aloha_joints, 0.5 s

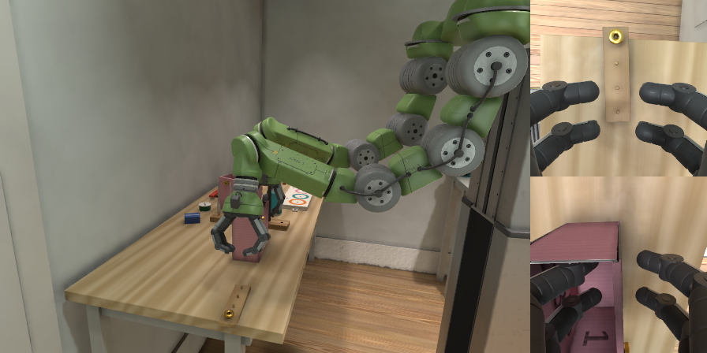R joints -17 12 36 62 55 -142 -107, 548 -59 111, 0 0 -100, -100 2 0, 31, tips 19 -24 147, 18 23 146, -18 23 146, -18 -24 146. L joints -4 13 31 66 31 -138 -135, 567 255 111, 3 35 -94, 100 -7 0, 29, tips 19 23 130, 18 -23 131, -18 -23 131, -18 22 130. Torso joints 782. Base. Camera 403 958 487, 14 -96 -25, -99 -15 2
[-0.063, 0.219, 0.541, 1.156, 0.544, -2.412, -2.355, 0.23, 0.019, 0.023, 0.130, 0.018, -0.023, 0.131, -0.018, -0.023, 0.131, -0.018, 0.022, 0.130, -0.288, 0.214, 0.631, 1.080, 0.965, -2.477, -1.865, 0.25, 0.019, -0.024, 0.147, 0.018, 0.023, 0.146, -0.018, 0.023, 0.146, -0.018, -0.024, 0.146, 0.782, 0.000, 0.000, 0.000]

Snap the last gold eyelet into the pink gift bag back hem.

[0.010, 0.260, 0.331, 1.142, 0.030, -2.013, -2.653, 0.23, 0.019, 0.023, 0.130, 0.018, -0.023, 0.131, -0.018, -0.022, 0.131, -0.018, 0.022, 0.130, -0.288, 0.211, 0.657, 1.070, 0.988, -2.506, -1.842, 0.25, 0.019, -0.024, 0.147, 0.018, 0.024, 0.146, -0.018, 0.024, 0.146, -0.018, -0.023, 0.146, 0.782, 0.000, 0.000, 0.000]
